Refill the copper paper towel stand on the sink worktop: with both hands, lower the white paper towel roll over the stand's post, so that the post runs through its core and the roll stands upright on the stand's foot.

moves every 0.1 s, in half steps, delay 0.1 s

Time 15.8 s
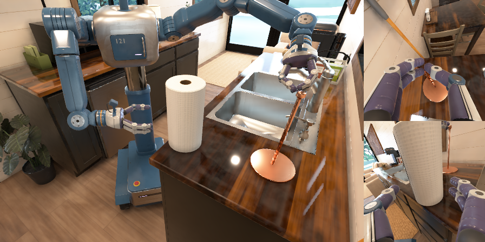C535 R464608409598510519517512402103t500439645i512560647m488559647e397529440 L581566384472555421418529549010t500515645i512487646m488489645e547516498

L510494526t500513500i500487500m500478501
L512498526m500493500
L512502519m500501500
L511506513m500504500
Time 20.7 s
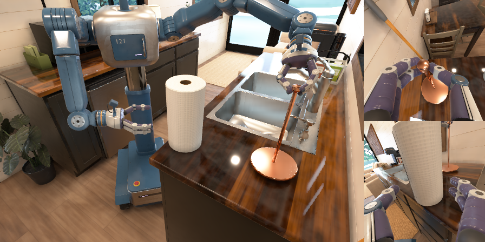C535 R464608408598510519518512402103t500439645i512560647m488559647e397529440 L576565381472555421418529549012t500516645i512483647m488490645e545513497

L442490510
L434492510
L423494509
L413494509500500500500
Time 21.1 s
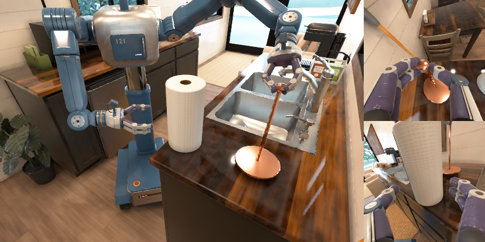C535 R464608408598510519518512402103t500439645i512560647m488559647e397529440 L562564381473555421418529549012t500516645i512483647m488490645e542505502

L408494508
L406496507
L412496507
L416496507
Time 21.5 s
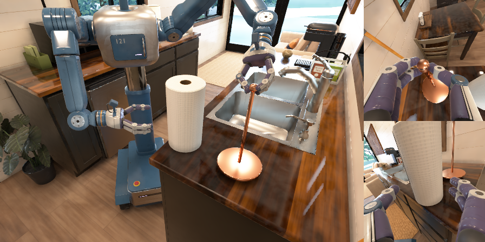C535 R464608409598510519518512402103t500439645i512560647m488559647e397529440 L542564380473555421418529549012t500516645i512483647m488490645e535497503

L428496506
L437502505
L447506506
L458510507
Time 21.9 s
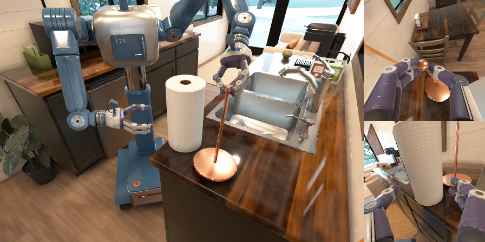C535 R464608409598510519517512402103t500439645i512560647m488559647e397529440 L527565380473556422418529549012t500516645i512483647m488490645e527492501

L469512508
L477512507
L485510507t500494498
L492508507
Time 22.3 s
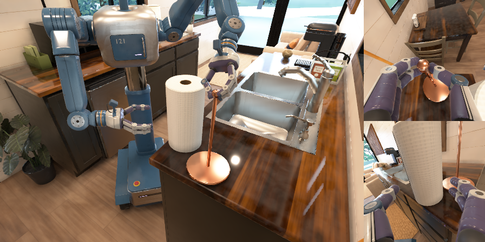C535 R464608408598510519517512402103t500439645i512560647m488559647e397529440 L520569380472556422418529549012t500516645i512483647m488489645e523491498

hold
L502500508
hold
hold
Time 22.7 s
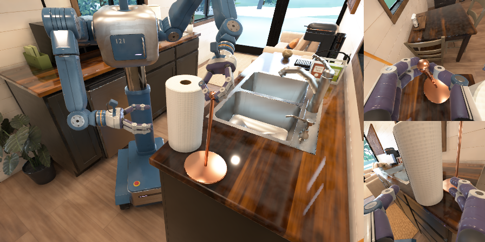C535 R464608409598510519517512402103t500439645i512560647m488559647e397529440 L519570380472555421418529549012t500516645i512483647m488490645e523492498

hold
Rt500493501i500510500m500511500 L502500506t500497499i500504499
Lt500501500i500500501m500499500
Rt500494500i500508500m500508500 L502500506t500502500i500498500m500498500
Rt500495500 Lt500504500i500496500m500495500
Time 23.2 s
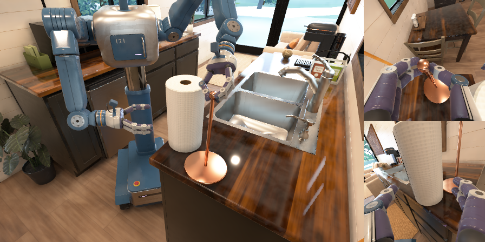C535 R464608409598510519517512402119t500433646i512569647m488569647e397529440 L519570380472555421418529549014t500517646i512482648m488489645e523492498

Lt500510500i500490499m500488501
Rt500498500 Lt500523499i500480499m500476501
Lt500531499i500473499m500472502
Lt500535499i500464499m500464501
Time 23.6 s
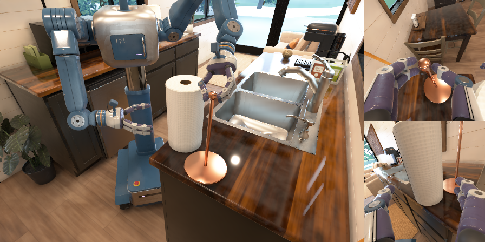C535 R464608409598510519517512402124t500429646i512570647m488570647e397529440 L520570380472555421418529549045t500533646i512469647m488473646e524492498

Lt500536500i500461500m500458500
Li500472499m500469499
hold
Lm500494498
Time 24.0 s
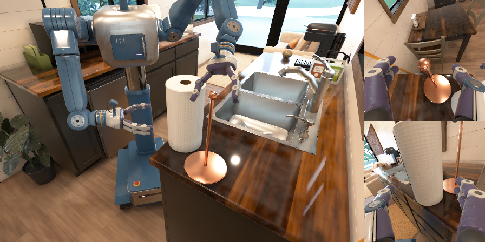C535 R464608409598510519517512402124t500429646i512570647m488570647e397529440 L520570380472555421418529549126t500572646i512428647m488430647e524492498

Lt500502500
Lm500498500
hold
hold
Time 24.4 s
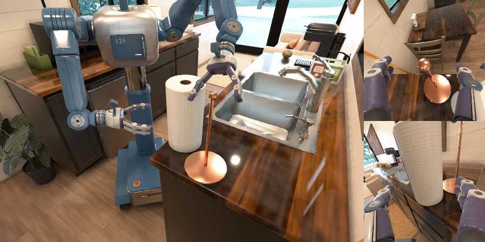C535 R464608409598510519517512402124t500429646i512570647m488570647e397529440 L520570380472555421418529549126t500576646i512426646m488426646e524492498

R500498506499500504500 L510496512499500498500
R502500506497500509500 L526490523497502499500
R504500507496500514500 L550502526497508497500
R505500509495500516500 L577530520498518494500
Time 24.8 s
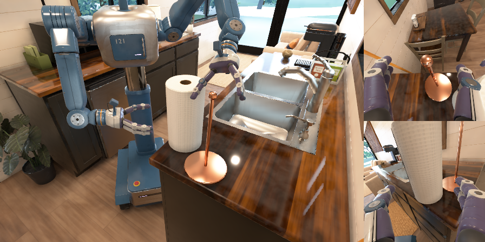C535 R464608409597516518517512402124t500429646i512570647m488570647e398526441 L524570382471555422420531551126t500576646i512426646m488426647e529494502

R504502507495500516500 L587556529501526496500
R506504505496500514500 L572568555504530501500
R502504508 L552570580510532505500
R501502510499500503500 L532564597513530508500
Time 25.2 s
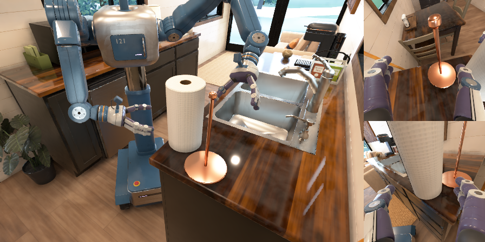C535 R465610409595526518515510402124t500429646i512570647m488570647e400522443 L539584392454556431433528569126t500576646i512426646m488426647e545508504

R499502511499500498500 L514562605517526514500
R501502510501500496500 L499562603520522517500
R502504508503502491500 L485562599524520518500
R502504506503502484500 L474560596525518519500
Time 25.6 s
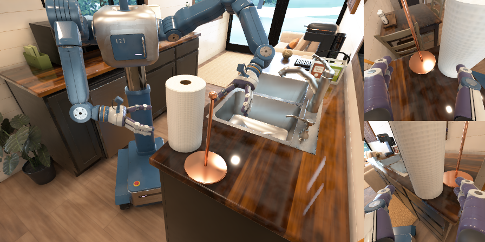C535 R465611410596523517515511402124t500429646i512570647m488570647e400524442 L538598412436557449444511582126t500576646i512426646m488426647e554518511

R500504506504502480500 L468554592525516519500
R499502509504502480500 L467546582522512516500
R499500509505502482500 L475534569518510511500
R500500508505502484500 L484526557515508508500
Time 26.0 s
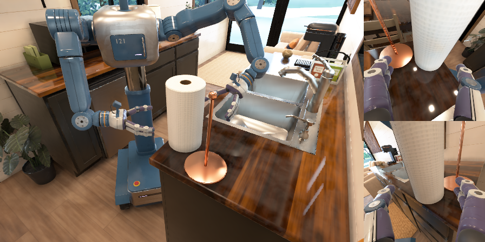C535 R465611411598509516515512402124t500429646i512570647m488570647e399532440 L531609428425555464452492588126t500576646i512426646m488426647e558524514

R500500506503502489500 L492516540510506505500
L497502524
L500496515
hold
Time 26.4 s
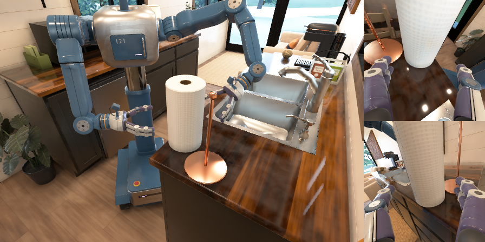C535 R465612411599504515515512402124t500429646i512570647m488570647e399534439 L530612432422554468455488589126t500576646i512426646m488426647e558526514

hold
hold
hold
L506496511
hold
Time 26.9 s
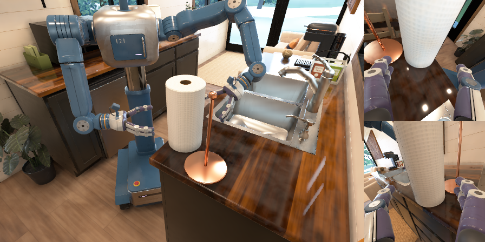C535 R465612411599504515515512402124t500429646i512570647m488570647e399534439 L530612432422554468455488589126t500576646i512426646m488426647e558526514

hold
hold
R513496507t500512500i500488500m500488500 L487494512500492500500t500488500i500512500m500512500
R528496510499500498500 L470492511500486500500
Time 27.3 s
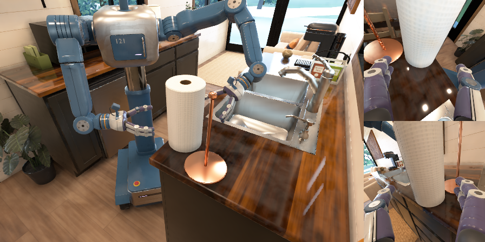C535 R466612411599504516515512402118t500432646i512567647m488568647e400534439 L529612431423554466454488588126t500573646i512429647m488429647e558526515

R543496512i500489500m500489500 L456492512502482499500t500490499i500511499m500510499
R553496515t500506499i500489499m500490499 L448490508503480501500t500493499i500511499m500510499
R555496514i500490500m500490500 L448492500503480501500t500493500i500505500m500504500
R552496513t500505500i500495500m500496500 L452494494502484499500t500494500i500505500m500505500
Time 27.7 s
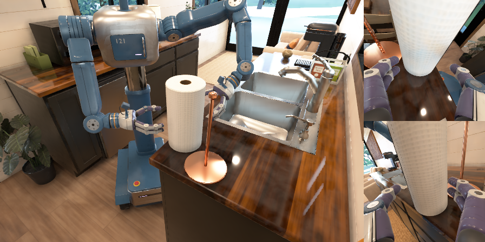C535 R477611413599503516515512402091t500443646i512552646m488552647e408535442 L518611429428554456442488581099t500560646i512444646m488443647e559525520

R545496511502498499500t500506500i500497500m500496500 L460494494502488499500t500500501m500501500
R535496510t500498500i500497500 L474494498500492500500t500501501i500507501m500506501
R522496510t500501500i500494500m500494500 L484494503500496500500t500498500i500501501m500503500
R516496512 L490494507t500499499i500503501m500499500
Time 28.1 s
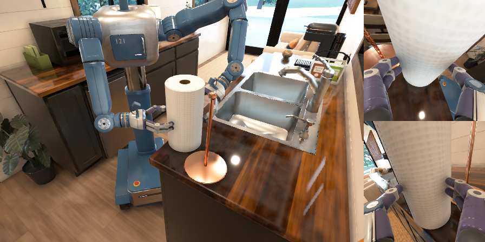C535 R484611413599503515515513402089t500445646i512551646m488552646e414536445 L511611425431554451437488576100t500560646i512441646m488447647e556521515

R512496513t500503501 L495494510t500494500i500508501m500501500
R510496512499498498500 L497492511t500493501i500513502m500503500
R507490510 L499486511m500505500
R505482509 L500478513i500514502
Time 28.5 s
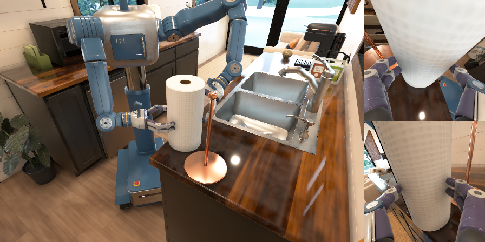C535 R485611413599503515514512402090t500444646i512551646m488552646e414536445 L510611424431554451437488576102t500560645i512438645m488445647e556520514

R504464507500496500500 L498460513
R504446505 L495444512
R499426496 L492424502
R496414489 L491410492
